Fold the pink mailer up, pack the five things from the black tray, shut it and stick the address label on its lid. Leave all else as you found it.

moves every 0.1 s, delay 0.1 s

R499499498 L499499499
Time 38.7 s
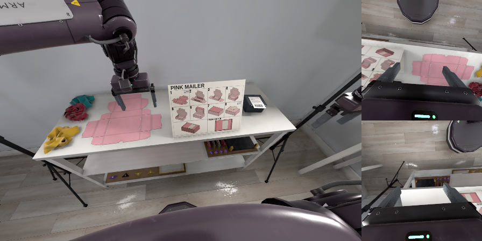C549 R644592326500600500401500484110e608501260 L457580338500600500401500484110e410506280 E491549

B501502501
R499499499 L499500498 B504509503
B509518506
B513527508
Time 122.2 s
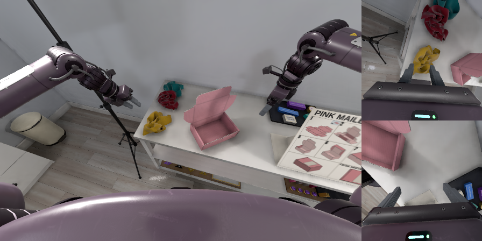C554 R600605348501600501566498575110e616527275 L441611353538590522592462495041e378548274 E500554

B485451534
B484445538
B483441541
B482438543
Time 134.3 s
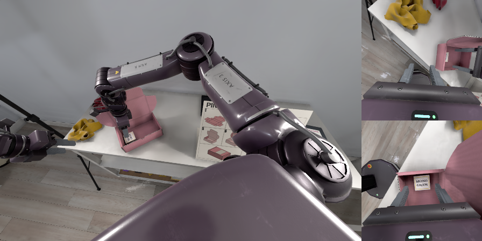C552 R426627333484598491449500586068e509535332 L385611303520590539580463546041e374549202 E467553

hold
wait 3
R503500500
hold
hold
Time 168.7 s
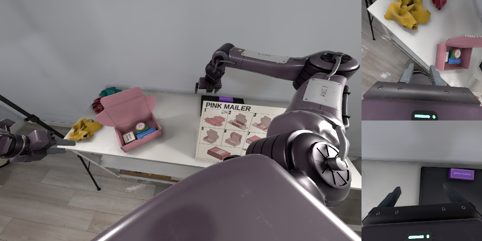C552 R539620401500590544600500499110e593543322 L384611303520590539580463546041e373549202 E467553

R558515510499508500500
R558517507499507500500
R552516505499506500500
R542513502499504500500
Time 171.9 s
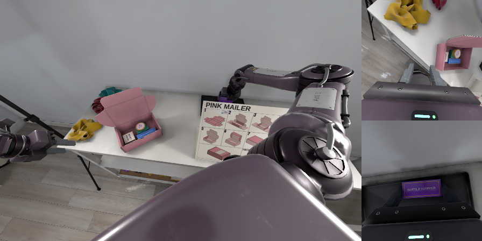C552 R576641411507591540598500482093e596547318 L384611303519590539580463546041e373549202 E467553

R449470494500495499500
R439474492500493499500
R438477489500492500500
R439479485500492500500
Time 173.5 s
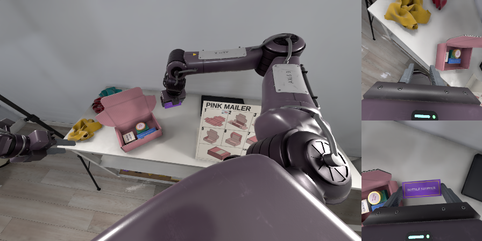C552 R483618370487591539594499534093e563537337 L385611303520590539580463546041e373549202 E467553

R453511455500492501500e452498506
R454513456500492500500
R455516458500493500500
R461522465500494501500
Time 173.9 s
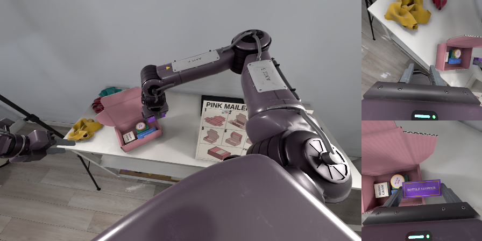C552 R462622351482591537589499546093e543536340 L385611303520590539580463546041e373549202 E467553

R471529473500496501500
R485533486499498500500
R497533496
R502525500
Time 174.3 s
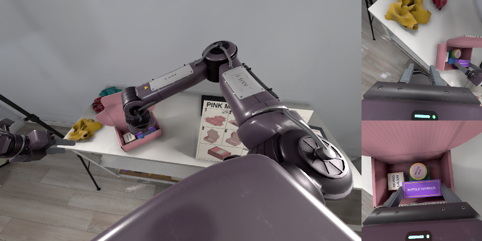C552 R448634339480592535586499551093e527543339 L385611303520590539580463546041e374549202 E467553

R503516500
R502507500
hold
hold
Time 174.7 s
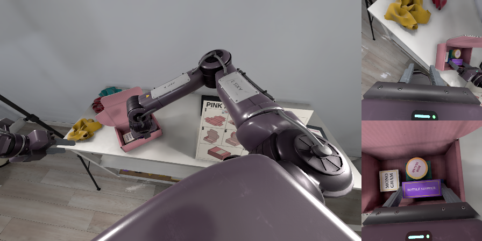C552 R448642339479592535586500551093e526547339 L385610303520590539580463546041e373549202 E467553

hold
R501500500501500500514
R501500500501500500510
hold
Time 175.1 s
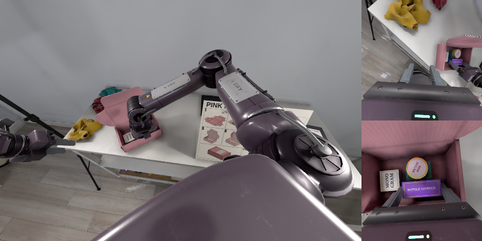C552 R448642339479591535586500551093e526548339 L385611303520590539580463546041e373549202 E467553

hold
R501496500
R501483500e500490500
R501469499e502483500
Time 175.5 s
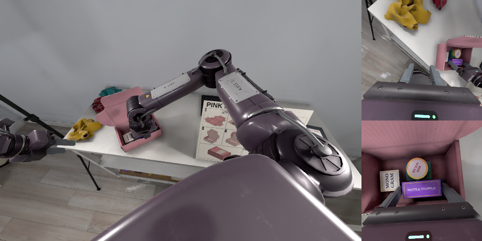C552 R448642339480591535586499551103e526547339 L385611303520590539580463546041e374549202 E467553

R501464499e504482500
R502468500e505485500
R501480500e501490499
hold
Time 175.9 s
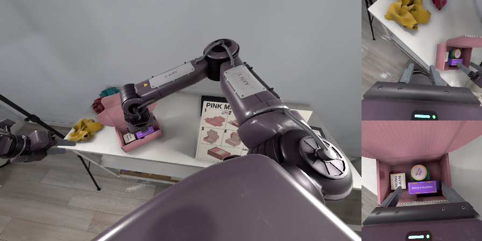C552 R448627339479591535586500551103e528539339 L385611303520590539580463546041e373549202 E467553

hold
hold
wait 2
R502500500
R503500500
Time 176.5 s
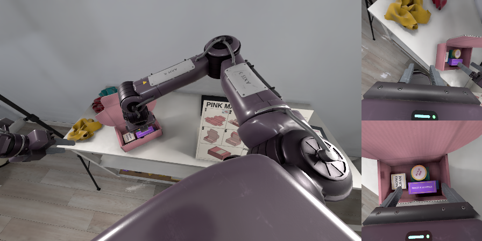C552 R448627339479591535586500551103e528539339 L385610303520590539580463546041e373549202 E467553

hold
hold
hold
R513485500498490499460 L506485508498511502510
R525470501496479498460 L511472517496524504500e502475543
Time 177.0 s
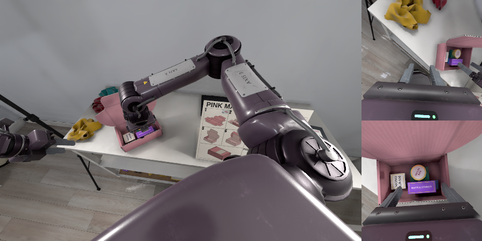C552 R449627339480591535586500551103e528539339 L385610303520590539580463546041e373549202 E467553

R530461506495469497460 L517468524496533506500e508458555
R529457511494463496460 L517471527496537508500e517449559
R522457516495460494465 L514476527497538509500e527447560
R514460522496459493500 L512480528498539509500e538448558
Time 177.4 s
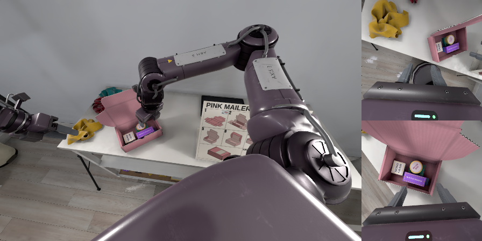C552 R460612342473594518557500582070e550532339 L390599313526594522596471507051e377534223 E467553

R505465528496459493500 L511484529500539510500e545456556
R500470534497459492500e473472494 L511487530501538510500e548471553
R495479539499461492500e453465490 L513491532502537509500
R491486544501463493500e438468486 L514495533503536508500
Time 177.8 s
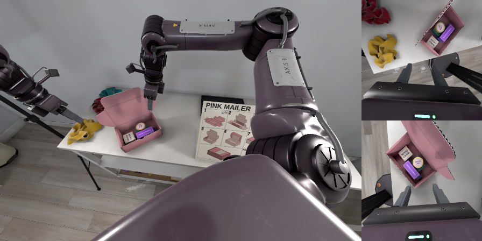C552 R463597354478598497498503600050e549522336 L395592326521598507586485452051e394515246 E467553

R490495542502469494500e436484486 L513505530504532507500
R491501537502476496500 L512514526504526505500
R495504522501486498500 L508512515502516503500
R498501507 L503504504
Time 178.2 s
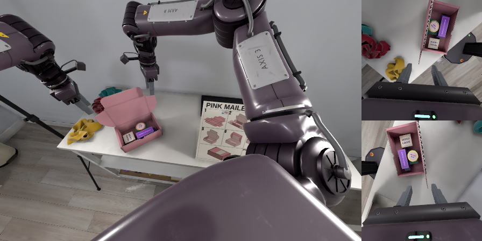C552 R459595372491599490453504588050e525514330 L401594340513599503555495416051e411515261 E467553

hold
hold
R501500498501500500500
hold
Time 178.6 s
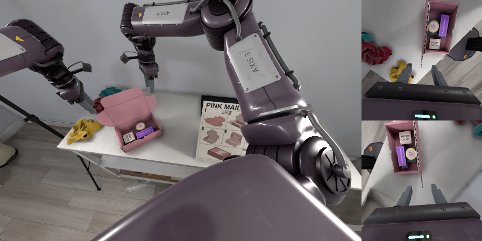C552 R458595375491599491449504586050e522515330 L401595341512599503550496414051e413516263 E467553

L499501498
L499501497
hold
hold
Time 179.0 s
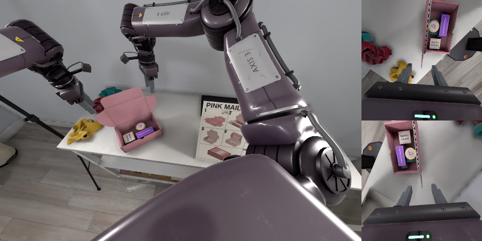C552 R459595375491599491449504586050e522515329 L401595341512599503551496414051e412516262 E467553

hold
R500502498500500500476 L500502498500500500475
R498515496499499499500 L502516499499501499500
R496530495498497499500 L504531500498502499500
